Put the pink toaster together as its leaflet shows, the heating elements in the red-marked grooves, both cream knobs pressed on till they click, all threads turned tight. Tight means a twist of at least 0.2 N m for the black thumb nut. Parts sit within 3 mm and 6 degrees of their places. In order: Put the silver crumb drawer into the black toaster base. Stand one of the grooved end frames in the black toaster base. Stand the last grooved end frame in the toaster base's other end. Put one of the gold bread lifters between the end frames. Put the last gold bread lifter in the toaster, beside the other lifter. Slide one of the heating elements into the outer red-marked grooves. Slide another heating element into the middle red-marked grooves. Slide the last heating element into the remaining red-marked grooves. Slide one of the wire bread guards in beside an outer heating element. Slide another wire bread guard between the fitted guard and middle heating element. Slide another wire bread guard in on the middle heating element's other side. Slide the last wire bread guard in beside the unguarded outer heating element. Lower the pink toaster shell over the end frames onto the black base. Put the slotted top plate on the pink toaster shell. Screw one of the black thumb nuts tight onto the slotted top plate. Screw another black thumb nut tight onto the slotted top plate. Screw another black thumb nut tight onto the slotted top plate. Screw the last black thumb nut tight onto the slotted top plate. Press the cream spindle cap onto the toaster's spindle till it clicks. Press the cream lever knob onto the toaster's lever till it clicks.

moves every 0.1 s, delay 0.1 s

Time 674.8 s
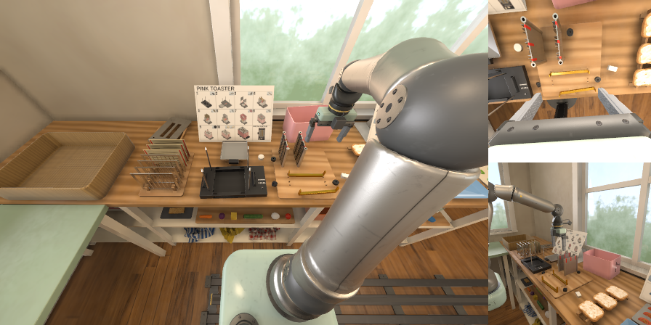C550 R570604361500600500600500499110e541521279

hold
B500495500
B500483500
B500468500
B500455500
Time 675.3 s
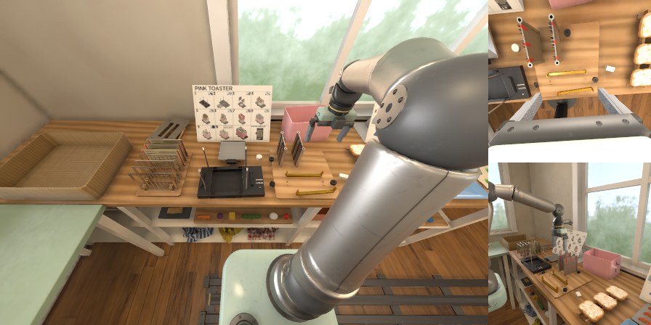C550 R571604361500600500600500499110e542521279

B499448500
B499446500
B500450500
B500459501
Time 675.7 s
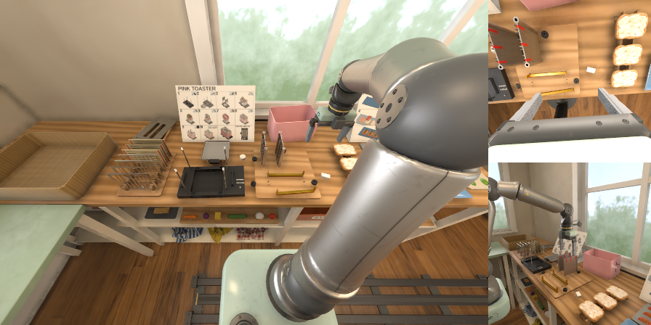C550 R570605361500600500600500499110e541521278

B500473501
B500489500
hold
hold
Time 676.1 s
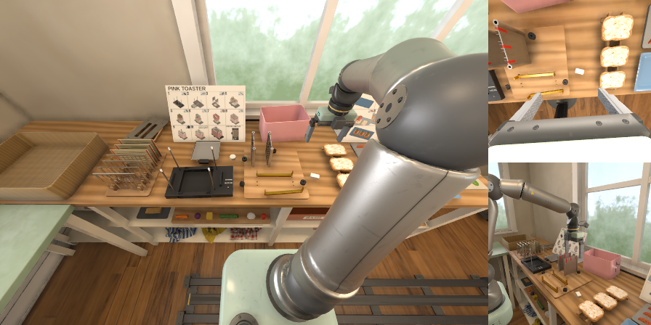C550 R570604361500600500600500499110e541521279

hold
hold
hold
R493501502500500500460
R484501505
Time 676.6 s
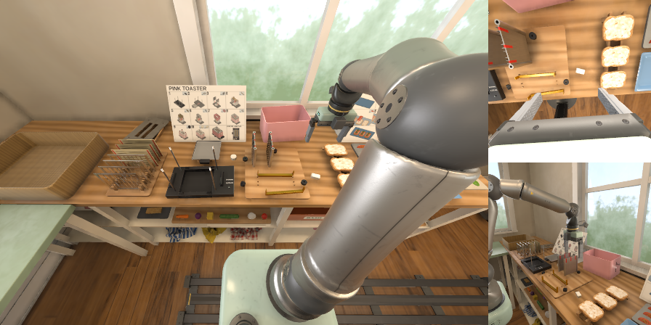C550 R570605361500600500600500499107e541521279

R470503510
R458505513
R448507515
R443508516
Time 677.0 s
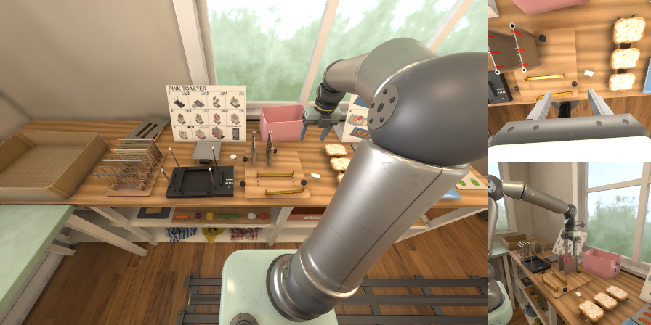C550 R555606366500600500600500499070e538521281

R441510516
R440512514
R440514513
R441515512
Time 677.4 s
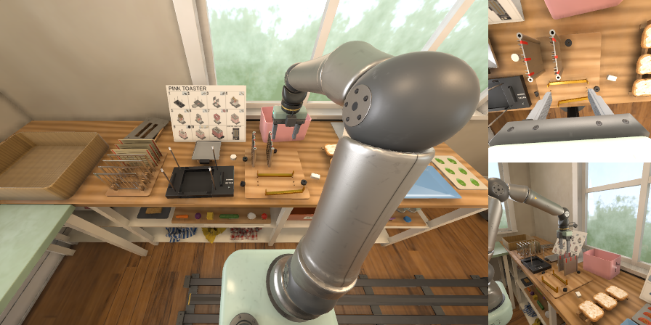C550 R529611373500600500600500499070e533524288

R441516511
R441517509
R441519508
R441521507
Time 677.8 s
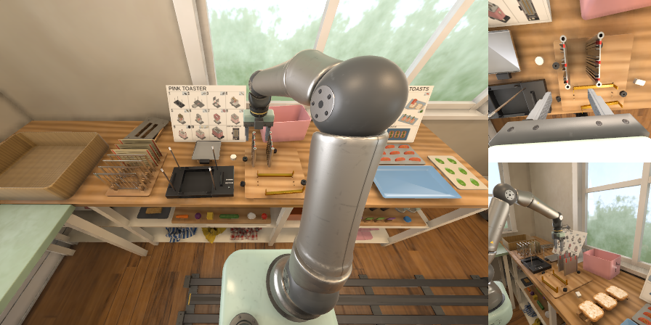C550 R503618378500600500600500499070e526528298

R442522506
R443523505
R443524503
R444526502
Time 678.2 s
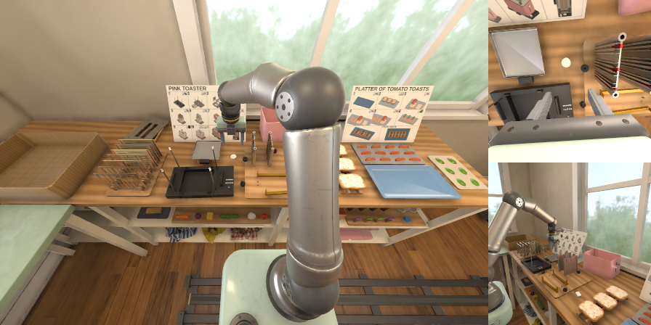C550 R477628380500600500600500499070e515536308

R447526501
R450525500
R458521500
R468517500
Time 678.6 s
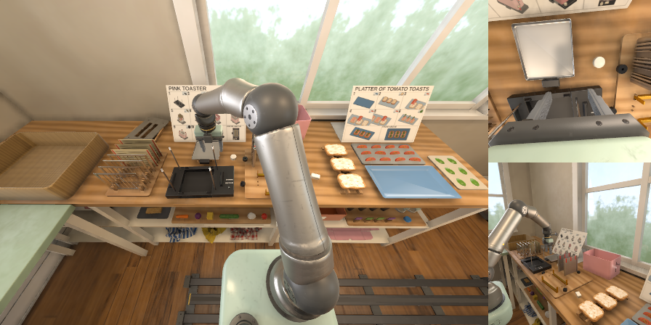C550 R454640381500600500600500499070e503546315

R479512499
R487507499
R494503500
hold
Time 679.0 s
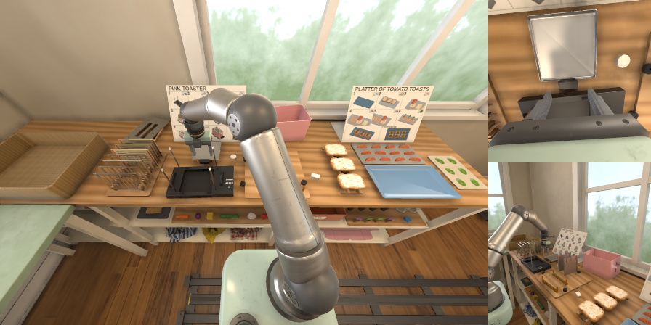C550 R446644381500600500600500499070e499549317

hold
hold
R500507500
R500516500500501500500
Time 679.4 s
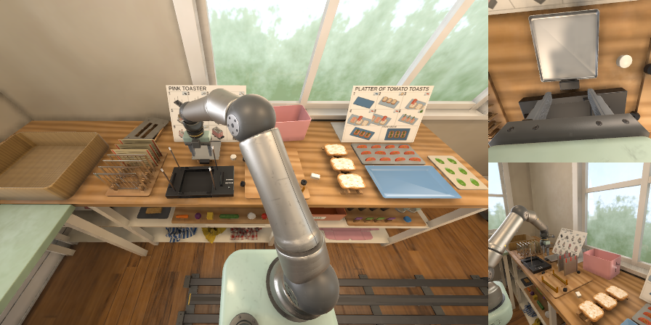C550 R446645381500600500600500499070e498550318

R500525500
R500529500
R500524500
R499515500
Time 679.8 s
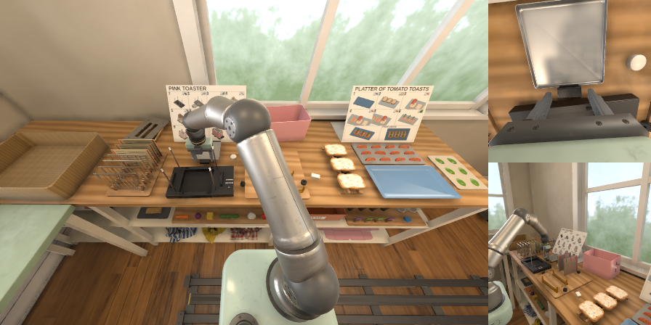C550 R446656381500600500600500498070e497554320

R500508499
R500504500
hold
hold
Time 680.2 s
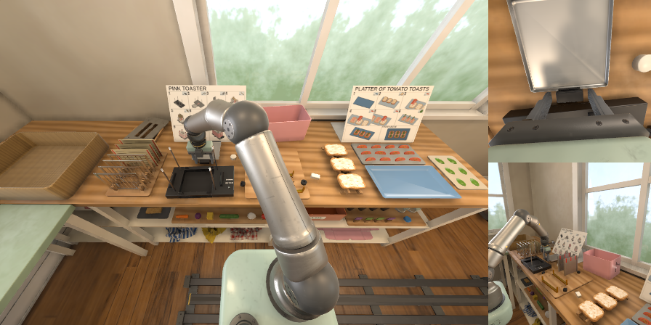C550 R446659381500600500600500498070e496555321

R500500500500500500460
R500501500500500500460
R500501500500500500460
R500501500500500500490
R500501500500500500490
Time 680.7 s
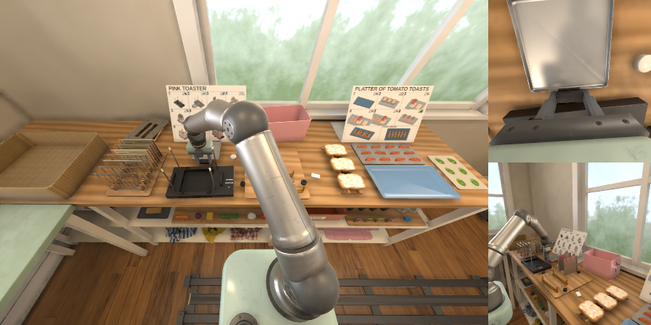C550 R446659381500600500600500498049e496555321

R500501500500500500490
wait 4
R500494500
R500485500
R500471501
R500458500e510485492
R500448499e511482489
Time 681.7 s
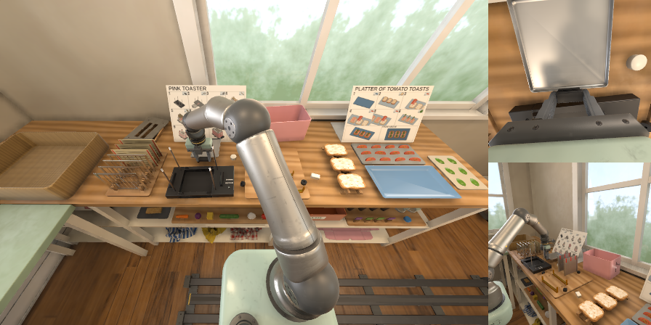C550 R446650381500600500600500498049e499550318

R500442498
R499441493
R499442486
R498447476500499500500
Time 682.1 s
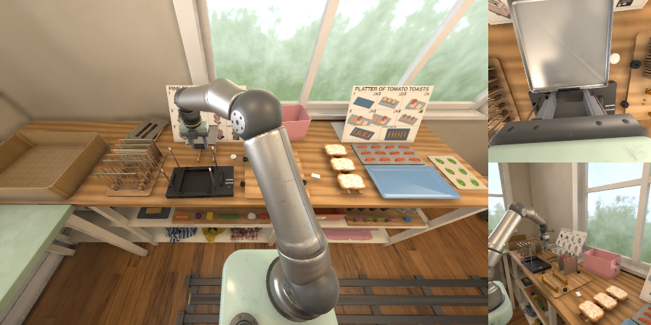C550 R445625379500600500600500498049e502541310

R497454467
R497468456500499500500
R496483448499498500500
R496499446
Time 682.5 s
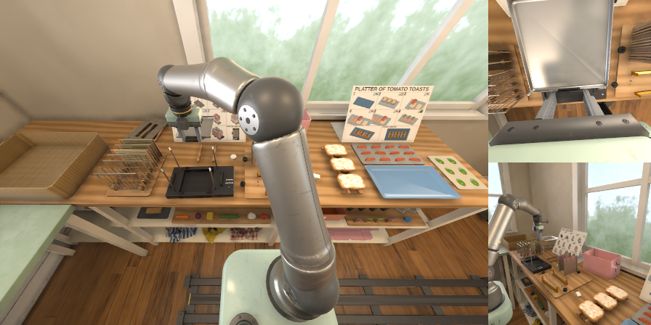C550 R444607362499600500600501499049e506531296

R496510451500499499500
R496515460
R497514469500499500500
R499511480
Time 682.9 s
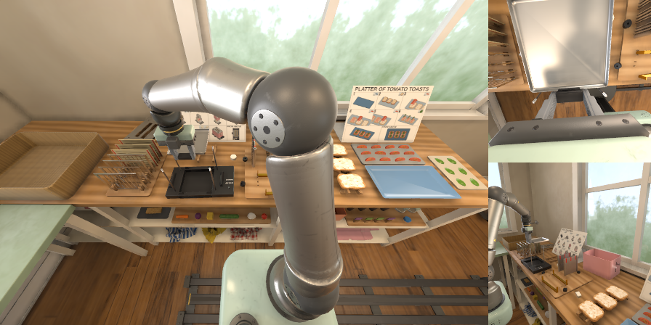C550 R442612342500600500600500501049e509526287

R500506488
R499503495
hold
hold
